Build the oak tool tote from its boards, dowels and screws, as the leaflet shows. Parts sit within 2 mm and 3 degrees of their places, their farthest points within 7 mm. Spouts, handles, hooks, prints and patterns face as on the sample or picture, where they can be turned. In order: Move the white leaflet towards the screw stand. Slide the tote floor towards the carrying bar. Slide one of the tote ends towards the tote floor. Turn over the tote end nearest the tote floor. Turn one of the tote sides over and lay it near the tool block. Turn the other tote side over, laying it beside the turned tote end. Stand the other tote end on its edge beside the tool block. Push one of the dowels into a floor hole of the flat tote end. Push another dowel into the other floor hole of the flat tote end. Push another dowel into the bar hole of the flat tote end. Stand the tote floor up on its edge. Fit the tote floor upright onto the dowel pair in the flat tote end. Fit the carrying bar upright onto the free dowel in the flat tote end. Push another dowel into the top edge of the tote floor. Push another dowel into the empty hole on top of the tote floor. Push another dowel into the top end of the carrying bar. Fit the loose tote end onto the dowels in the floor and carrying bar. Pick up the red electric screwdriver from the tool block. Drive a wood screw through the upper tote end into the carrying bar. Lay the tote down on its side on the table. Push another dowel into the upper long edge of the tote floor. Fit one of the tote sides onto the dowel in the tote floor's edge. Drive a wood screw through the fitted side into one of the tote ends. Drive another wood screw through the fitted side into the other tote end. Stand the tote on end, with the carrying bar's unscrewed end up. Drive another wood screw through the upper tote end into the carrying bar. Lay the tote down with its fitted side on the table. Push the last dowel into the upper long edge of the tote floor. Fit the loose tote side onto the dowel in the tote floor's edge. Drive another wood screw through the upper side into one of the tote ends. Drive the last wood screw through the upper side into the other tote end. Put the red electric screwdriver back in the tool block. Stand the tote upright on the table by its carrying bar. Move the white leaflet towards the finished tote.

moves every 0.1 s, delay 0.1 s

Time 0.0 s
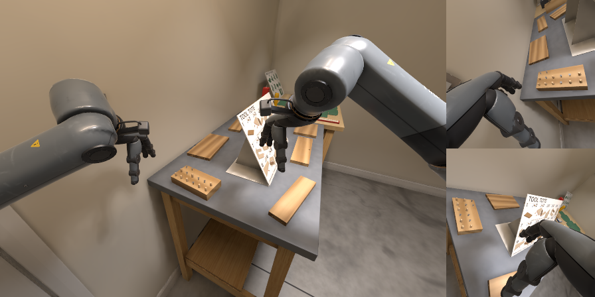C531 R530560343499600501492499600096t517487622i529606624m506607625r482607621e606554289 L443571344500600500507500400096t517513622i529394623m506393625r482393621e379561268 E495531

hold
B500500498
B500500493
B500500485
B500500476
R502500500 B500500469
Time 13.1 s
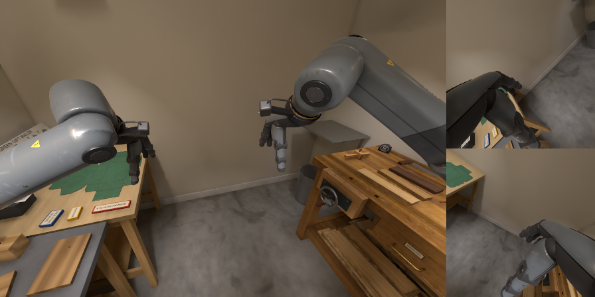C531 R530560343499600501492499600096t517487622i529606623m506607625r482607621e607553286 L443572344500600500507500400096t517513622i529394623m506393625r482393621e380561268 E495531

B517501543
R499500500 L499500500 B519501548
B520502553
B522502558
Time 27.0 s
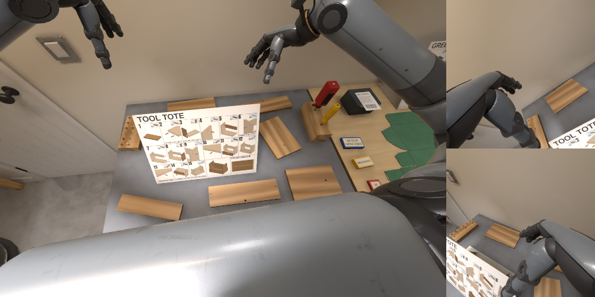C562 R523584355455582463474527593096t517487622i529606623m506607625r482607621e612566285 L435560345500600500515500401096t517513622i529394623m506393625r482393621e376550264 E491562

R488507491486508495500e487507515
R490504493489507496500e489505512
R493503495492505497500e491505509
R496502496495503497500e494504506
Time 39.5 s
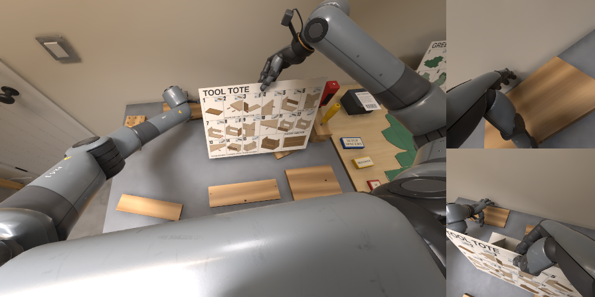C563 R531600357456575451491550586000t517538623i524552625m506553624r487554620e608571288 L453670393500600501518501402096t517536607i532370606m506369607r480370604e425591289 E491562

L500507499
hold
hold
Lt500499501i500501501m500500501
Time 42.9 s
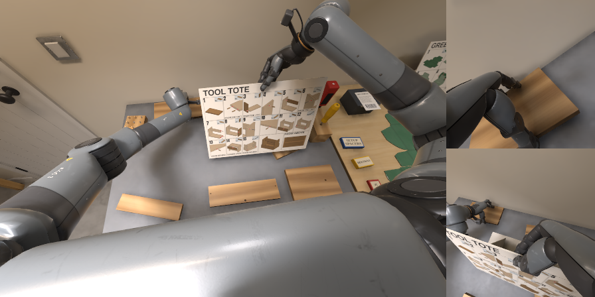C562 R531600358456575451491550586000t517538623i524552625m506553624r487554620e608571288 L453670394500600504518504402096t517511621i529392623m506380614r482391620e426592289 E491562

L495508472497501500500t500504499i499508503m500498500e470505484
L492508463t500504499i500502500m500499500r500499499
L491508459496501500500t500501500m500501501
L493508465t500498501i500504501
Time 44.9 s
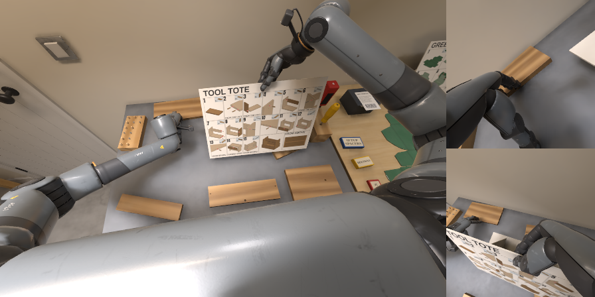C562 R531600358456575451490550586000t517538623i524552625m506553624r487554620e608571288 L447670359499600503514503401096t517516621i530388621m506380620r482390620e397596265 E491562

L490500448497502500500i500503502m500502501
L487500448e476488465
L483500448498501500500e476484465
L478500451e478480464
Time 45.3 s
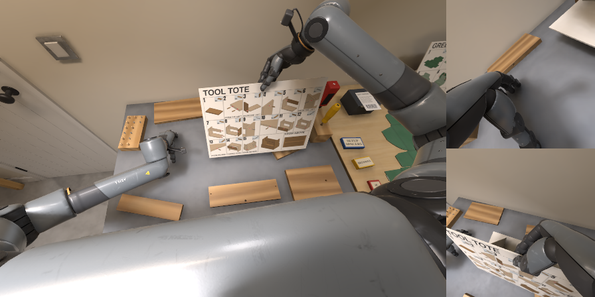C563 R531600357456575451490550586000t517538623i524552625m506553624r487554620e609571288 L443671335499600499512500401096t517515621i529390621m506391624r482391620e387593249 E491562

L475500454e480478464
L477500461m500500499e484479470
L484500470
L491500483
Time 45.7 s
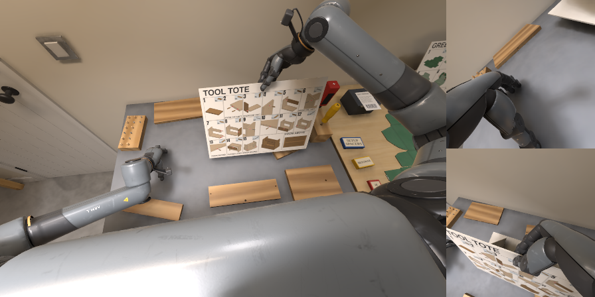C562 R531600357456575451491550586000t517538623i524552625m506553624r487554620e609571288 L433671317500600499511499401096t517515621i529391622m506391624r482391620e379585234 E491562

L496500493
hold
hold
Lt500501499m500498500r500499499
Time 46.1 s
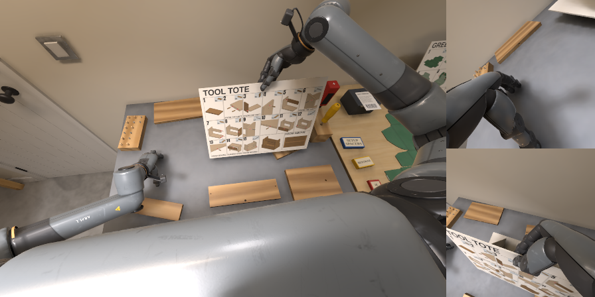C563 R531600357456575451490550586000t517538623i524552625m506553624r487554620e608571288 L431671312500600498511498401096t517515621i529391622m506391623r482391620e377582230 E491562

Lt500507496i501494496m500493496r499493496
Lt500513493i501488492m500488492r499488492
Lt500515490i502484489m500488491r499486490
Lt500514490i502485488m500485488r498486489
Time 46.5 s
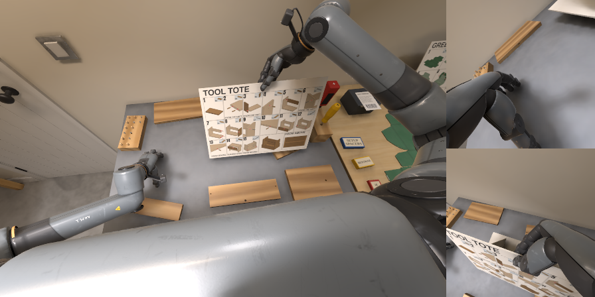C563 R531600357456575451491550586000t517538623i524552625m506553624r487554620e609571288 L431671312500600498511498401096t517522617i530385618m506384619r481384616e377582231 E491562

hold
Lr499494495
Lt500504496
hold
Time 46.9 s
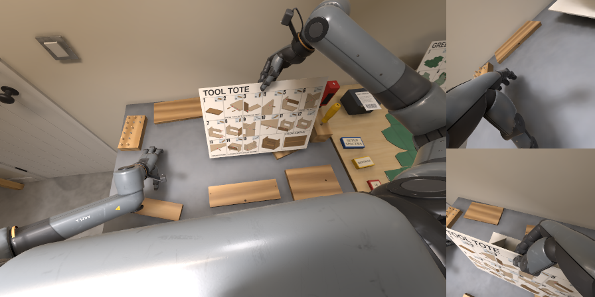C563 R531600357456575451491550586000t517538623i524552625m506553624r487554620e609571288 L431671312500600498511498401096t517535608i532371607m506370608r480370605e377582230 E491562

Lt500501499
hold
hold
L500486500
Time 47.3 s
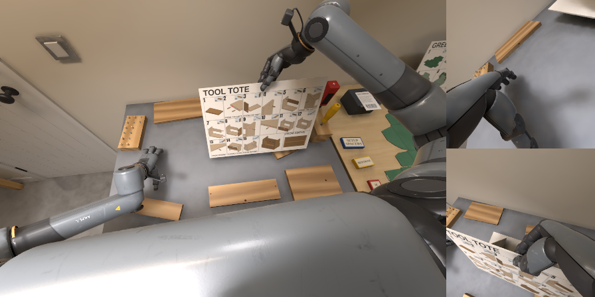C563 R531600357456575451491550586000t517538623i524552625m506553624r487554620e609571288 L431671312500600498511498401096t517537606i532370606m506369607r479369604e377582231 E491562

L500473503
L499469515
L499474529
L499484543501499500500e503502528
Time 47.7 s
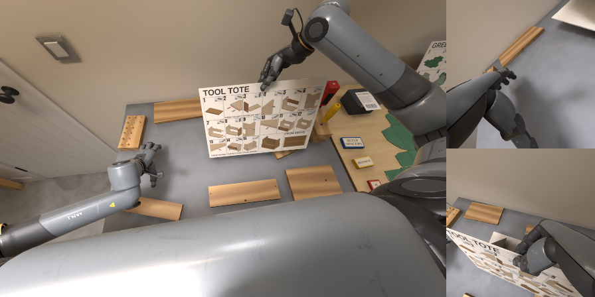C562 R531600358456575451491550586000t517538623i524552625m506553624r487554620e609571288 L431662315500600498511498401096t517537606i532370606m506369607r479369604e375578232 E491562

L499495550
L499499551500499500500
L498499551500498500500
L498499551501498500500
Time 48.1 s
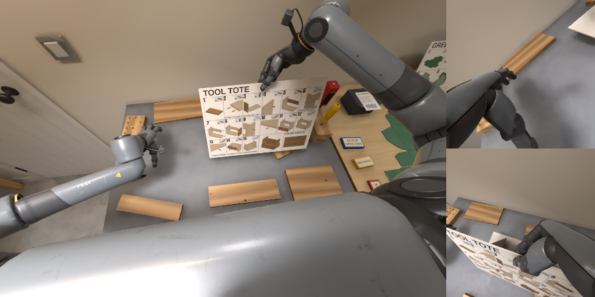C563 R531600357456575451491550586000t517538623i524552625m506553624r487554620e609571288 L430659334500600498512498401096t517537606i532370606m506369607r479369604e378581244 E491562

L499499550e516507535
L499499550501499500500e517504536
L498499551e520504535
L498501551501499500500e524505534
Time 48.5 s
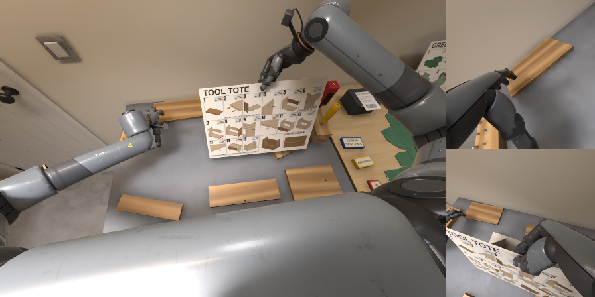C562 R531600357456575451491550586000t517538623i524552625m506553624r487554620e609571288 L429659356500600498514499401096t517537606i532370606m506369607r479369604e385584260 E491562

L498502550502498500500e527504534
L499505548e530503534
L499506545501499500500
L499505537
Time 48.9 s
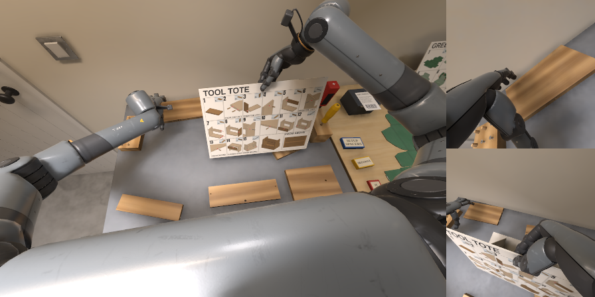C563 R531600357456575451491550586000t517538623i524552625m506553624r487554620e609571288 L429660378500600499516499401096t517537606i532370606m506369607r479369604e397586275 E491562

L499504527
L499503514
L499501504
hold
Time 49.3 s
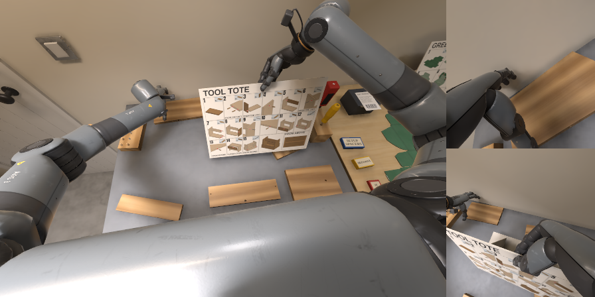C563 R531600357456575451491550586000t517538623i524552625m506553624r487554620e608571287 L429662390500600499517499401096t517537606i532370606m506369607r479369604e407586284 E491562

hold
hold
hold
hold
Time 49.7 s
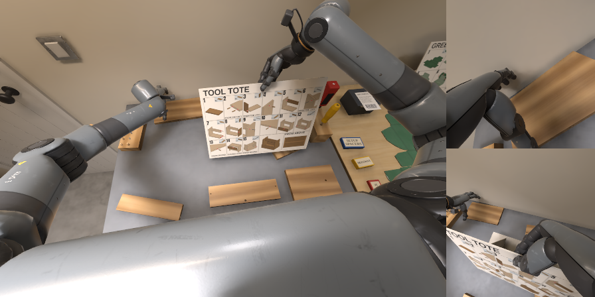C562 R531600357456575451491550586000t517538623i524552625m506553624r487554620e609571288 L429662391500600500517500401096t517537606i532370606m506369607r479369604e407586284 E491562

hold
hold
hold
L499510500501499500500
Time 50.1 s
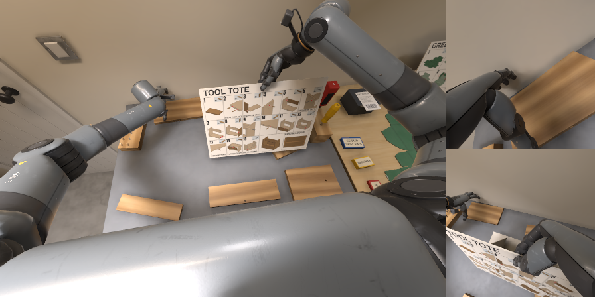C563 R531600357456575451491550586000t517538623i524552625m506553624r487554620e609571288 L429662391500600500517500401096t517537606i532370606m506369607r479369604e407586284 E491562

L499520500
Rt505529487i499482492m500489494 L499521500501500500500
L500516501
L500514500
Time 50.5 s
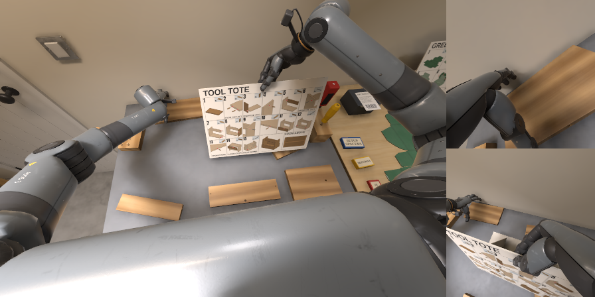C563 R531600357456575451491550586000t517538623i524551625m506553624r487554620e609571288 L428668391500600501517501402096t517537606i532370606m506369607r479369604e411589284 E491562

L499512499
L500507499
hold
hold
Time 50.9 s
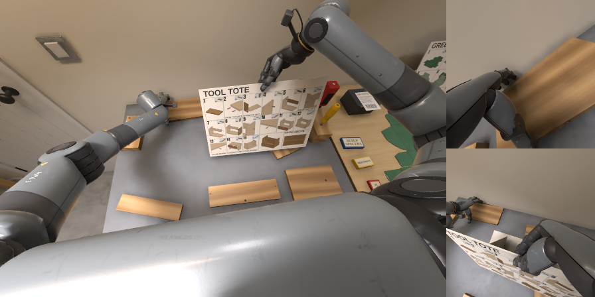C563 R531600357456575451491550586000t517538623i524551625m506553624r487554620e609571288 L428673391500600501517501402096t517537606i532370606m506369607r479369604e414591285 E491562

hold
Lt500495504i499505505m500505505r501506505
Lt500492508i499511509m500511510r501511509
Lt500489509i499512510m500512510r501512510
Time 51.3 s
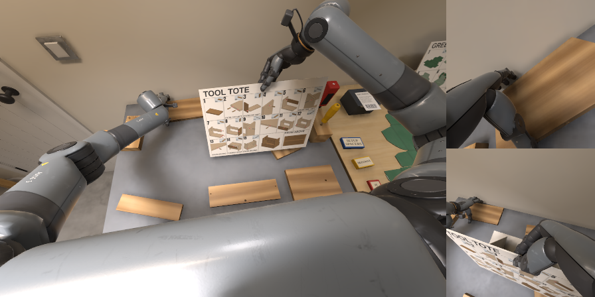C563 R531600357456575451491550586000t517538623i524551625m506553624r487554620e609571288 L428673391500600501517501401096t517536607i532371607m506370608r480371605e415591285 E491562

Lt500489507i499510508m500512509r501512509
Rt506530486 Lt500488506i500498498m500498498r500498498
Lt500497502i500504501m500501499r500502501
Lt499495503i500508503m500503500
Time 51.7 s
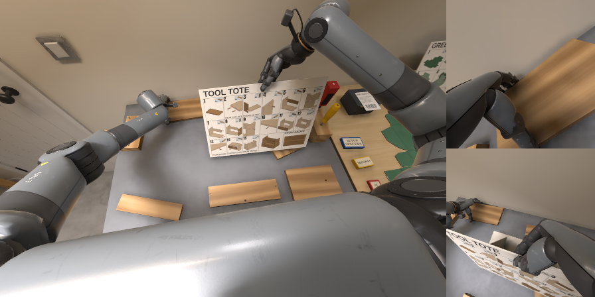C563 R531600357456575451491550586000t517538623i524551625m506553624r487554620e608571288 L428673391500600501517501402096t517527615i531380615m506380618r481381614e414590285 E491562

Lt499500500i499508504r500502501
Lt499498501r500503501
Lt500495503m500503501
Lt500493504i500506503r500501500
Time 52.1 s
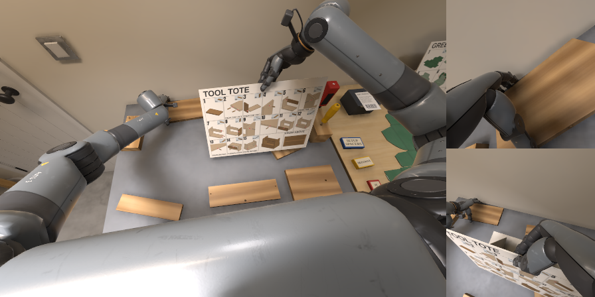C563 R531600357456575451491550586000t517538623i524551625m506553624r487554620e609571288 L428673391500600501517501402096t517527615i530382616m506381617r481382614e414591285 E491562

L499501499t500493503m500503501
Lt500493504i500508504
Lt500491504i500508504m500504502
L500500500t500490505i500508504
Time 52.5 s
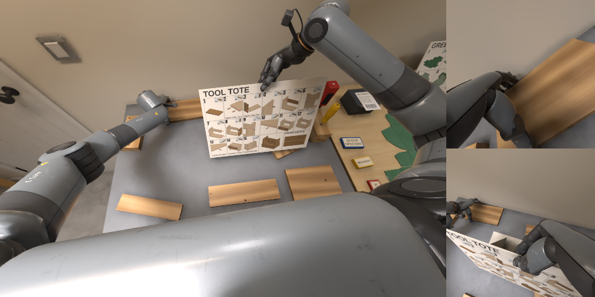C562 R531600357456575451491550586000t517538623i524551625m506553624r487554620e608571288 L428673391500600501517501402096t517527616i530382616m506382617r481382614e414590285 E491562

L499500500
Lt500489505i500509504m500505501
hold
Lt500487506i500510504r500502501
